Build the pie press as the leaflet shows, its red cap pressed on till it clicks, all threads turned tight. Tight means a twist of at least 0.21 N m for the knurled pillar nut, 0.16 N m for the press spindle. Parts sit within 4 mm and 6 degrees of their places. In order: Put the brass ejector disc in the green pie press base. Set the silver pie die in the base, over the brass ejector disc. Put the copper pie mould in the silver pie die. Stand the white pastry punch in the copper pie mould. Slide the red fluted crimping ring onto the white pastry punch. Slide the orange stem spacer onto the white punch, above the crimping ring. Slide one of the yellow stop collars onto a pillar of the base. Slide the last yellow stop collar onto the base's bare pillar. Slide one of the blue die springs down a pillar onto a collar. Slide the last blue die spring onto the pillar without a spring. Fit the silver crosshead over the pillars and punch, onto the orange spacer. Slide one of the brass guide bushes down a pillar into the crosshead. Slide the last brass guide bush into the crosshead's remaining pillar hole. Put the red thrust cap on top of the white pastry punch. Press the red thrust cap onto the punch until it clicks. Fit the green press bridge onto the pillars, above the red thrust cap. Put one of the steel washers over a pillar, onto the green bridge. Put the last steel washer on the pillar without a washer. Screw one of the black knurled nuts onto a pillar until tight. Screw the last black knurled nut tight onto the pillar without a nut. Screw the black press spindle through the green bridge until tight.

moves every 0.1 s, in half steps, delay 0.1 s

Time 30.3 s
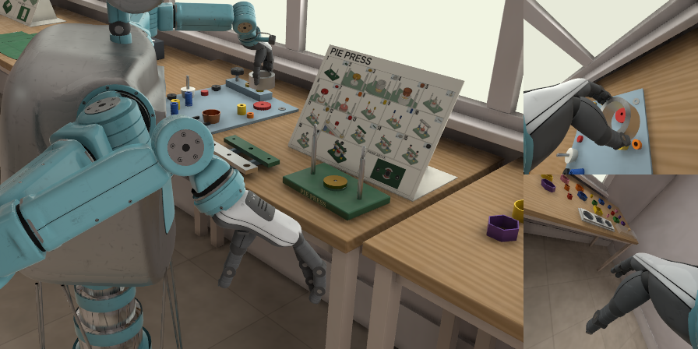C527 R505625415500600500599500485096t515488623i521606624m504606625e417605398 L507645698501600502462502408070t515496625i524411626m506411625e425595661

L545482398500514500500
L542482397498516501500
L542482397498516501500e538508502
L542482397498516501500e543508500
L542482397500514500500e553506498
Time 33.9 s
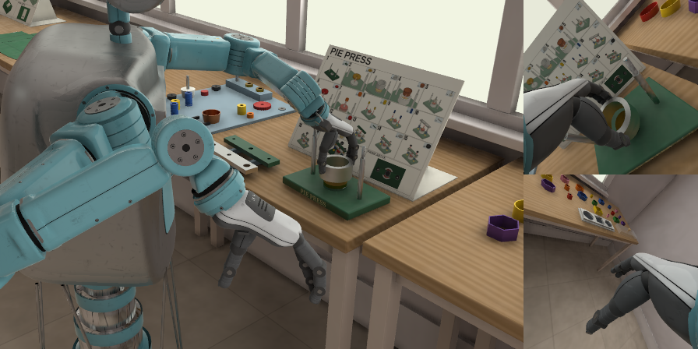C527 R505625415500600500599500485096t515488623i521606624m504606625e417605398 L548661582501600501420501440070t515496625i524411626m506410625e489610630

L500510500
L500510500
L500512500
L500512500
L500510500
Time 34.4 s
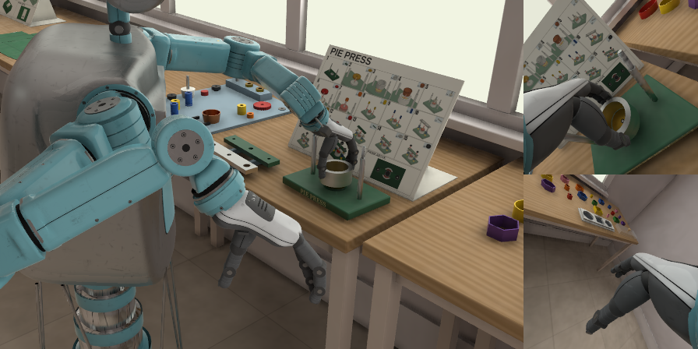C527 R505625415500600500599500485096t515488623i521606624m504606625e417605398 L548664582501600501420501440070t515496625i524411626m506410625e489611630

L500510500
L500510500
L499510498
L499510498
L500508500
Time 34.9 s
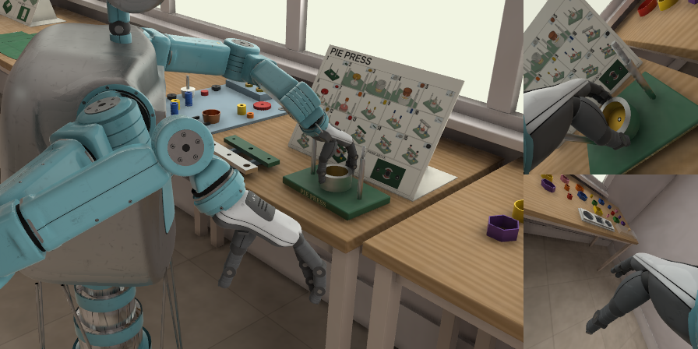C527 R505625415500600500599500485096t515488623i521606624m504606625e417605398 L548667582501600501420501440070t515496625i524411626m506410625e489613629

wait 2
L500502500t500486500i499508500m500508500
Lt500496500i500502500m500502500
Lt500501500i500499500m500499500
Lt500501500i500498500m500499500
Lt500501500i500498500m500498500
Lt500502500i500497500m500498500
Lt500506500i500494500m500493500
Li500494500m500494500
hold
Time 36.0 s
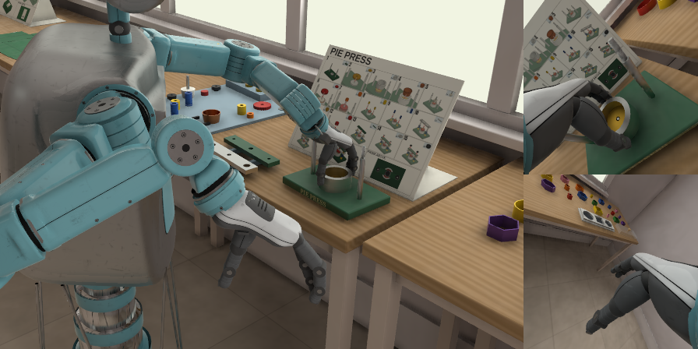C527 R505625415500600500599500485096t515488623i521606624m504606625e417605398 L548668582501600501420501440082t515502624i524405626m506405625e489613629

Li500498500
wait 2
L500498500
L500496500
L500490500
L500474500
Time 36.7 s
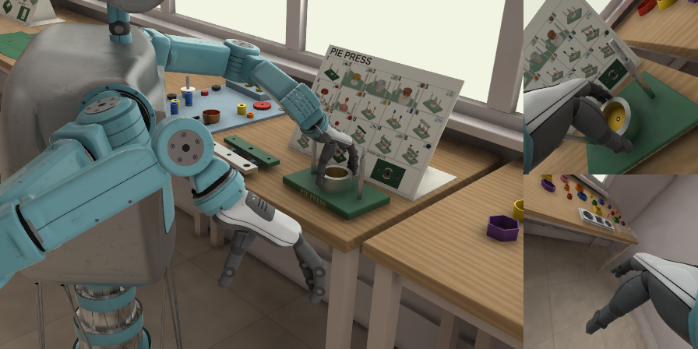C527 R505625415500600500599500485096t515488623i521606624m504606625e417605398 L548667582501600501420501440087t515504624i524402626m506402625e489613629

L497458503e501474508
L492448516
L482448535
L465460562
L450474585
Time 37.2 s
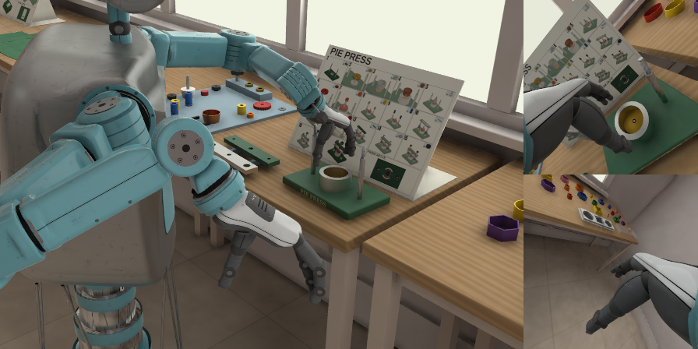C527 R505625415500600500599500485096t515488623i521606624m504606625e417605398 L545656587502600501420502440087t515504624i524402626m506402625e487608633

L443488599e415482578
L442496601500498500500e404482573
L442500601e400484562
L441502599
L439504600501498502500
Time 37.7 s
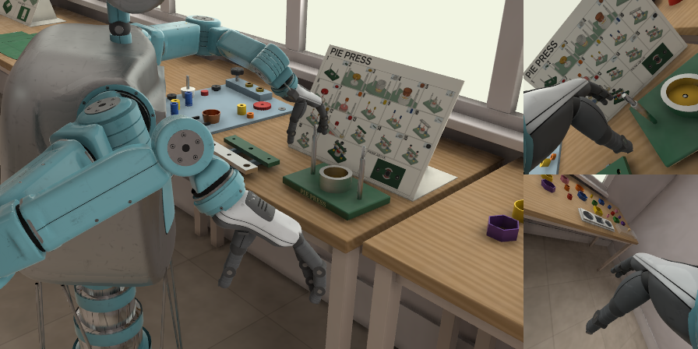C527 R505625415500600500599500485096t515488623i521606624m504606625e417605398 L530654613502600501421502439087t515504624i524402626m506402625e465603652

L439504600
L438504598500498500500
L436504597500498500500
L436504597
L436504597500498500500
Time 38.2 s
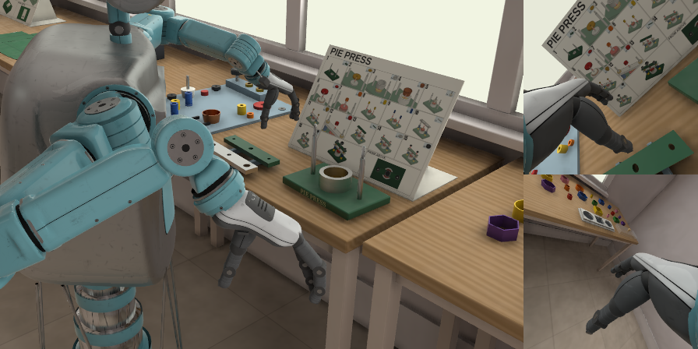C527 R505625415500600500599500485096t515488623i521606624m504606625e417605398 L514655639501600501421502438087t515504624i524402626m506402625e434599661

L434504598500496500500
L433502596
L431504595e415480476
L430504593500498500500e420484474
L426504590e428484471
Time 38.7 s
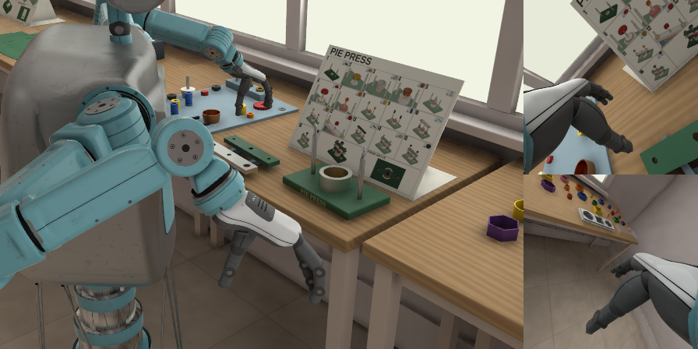C527 R505625415500600500599500485096t515488623i521606624m504606625e417605398 L496656665501600501422501437087t515504624i524402626m506402625e408592658

L424504589
L420508584501498502500
L419512578
L420524565500498500500
L428534551e474494483
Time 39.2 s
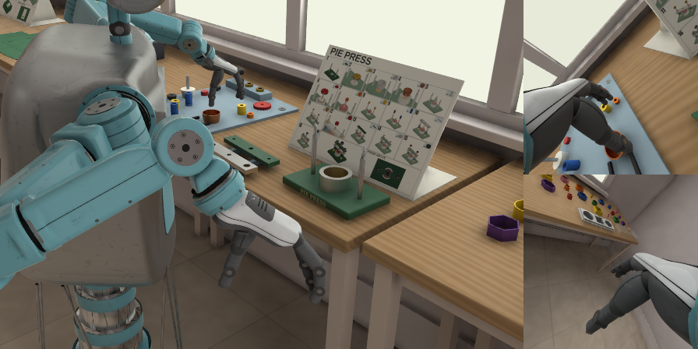C527 R505625415500600500599500485096t515488623i521606624m504606625e417605398 L474659688501600500423501436087t515504624i524402626m506402625e390585650

L450538531
L475534512
L491522504
hold
hold
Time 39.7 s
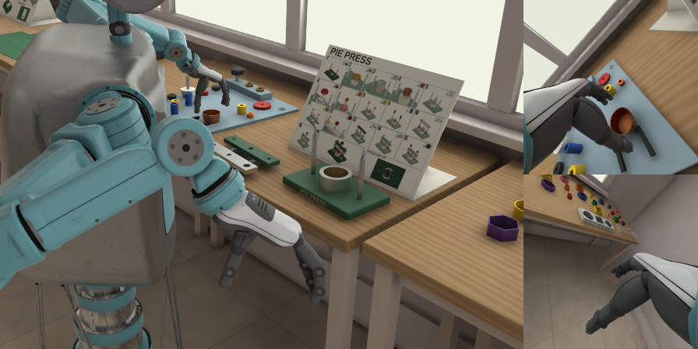C527 R505625415500600500599500485096t515488623i521606624m504606625e417605398 L467666693501600501424501436087t515504624i524402626m506402625e389586649

Lt500499500m500501500
L501504497t500495500i500504500m500505500
L501508497502500499500
L499512498t500495500i500504500m500505500
L500512500t500495500i500504500m500505500
L500512500i500504500
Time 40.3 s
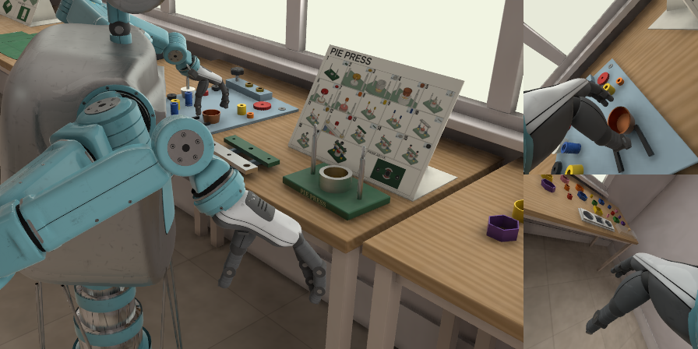C527 R505625415500600500599500485096t515488623i521606624m504606625e417605398 L467667692502600501424502436077t515499624i524407626m506407625e389586649

L500512500i500504500
L500512500t500495500i500502500m500502500
L500510500500498500500t500499500m500501500
L500506500t500495500i500502500m500503500
Lt500501500i500501500m501500500
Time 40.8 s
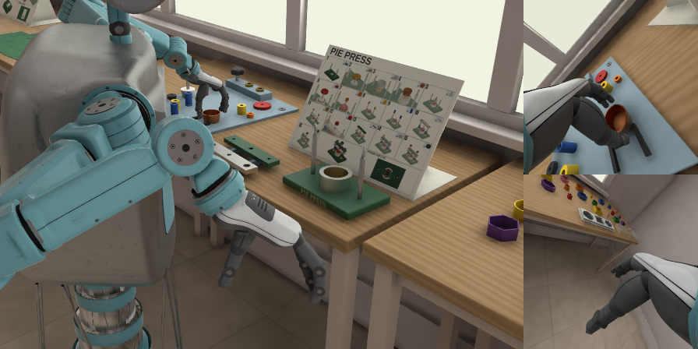C527 R505625415500600500599500485096t515488623i521606624m504606625e417605398 L467670692501600501424502435068t515494624i524411626m506412625e390588649

hold
Lm500499500
Lt500497500i500502500m500503500
Lt500495500i500504500m500505500
Li500504500m500505500
Lt500496500i500504500m500505500
Lt500496500i500504500m500505500
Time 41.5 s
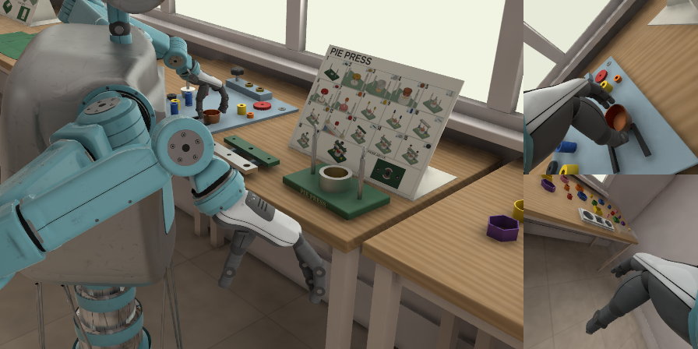C527 R505625415500600500599500485096t515488623i521606624m504606625e417605398 L467670692501600501424502435059t515490624i524415626m507416625e390588649

Lt500496500i500504500m500505500
Lt500496500i500505500m500505500
Lt500501500i500505500m500502500
Li500505500m499500500
Li500505500m500499500
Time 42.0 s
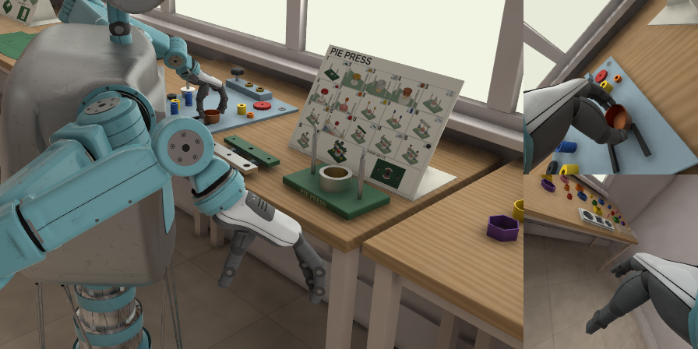C527 R505625415500600500599500485096t515488623i521606624m504606625e417605398 L467670692501600501424502435052t515488624i524422626m507421626e390588649

Lt500495500i500501500m500502500
Lt501490499i500501499m500504499
L500496500t501487499i499503499m500506499
L500480500t501489499
L502458499t501489499i499506500m500507499
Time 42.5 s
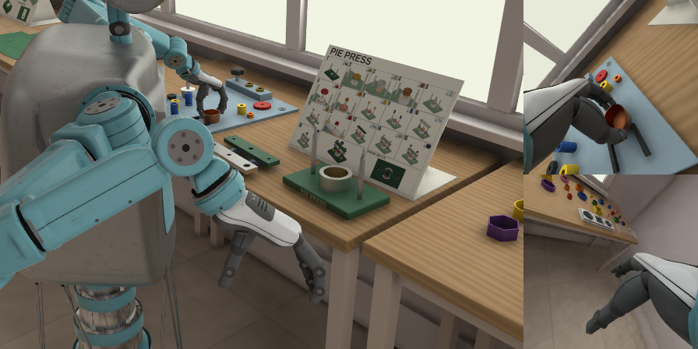C527 R505625415500600500599500485096t515488623i521606624m504606625e417605398 L467670692501600501424502435049t515486624i524422625m506421625e389587649

L508432493
L519416484e487482488
L539416469500502500500t500489499e496492495
L558430453
L574450438
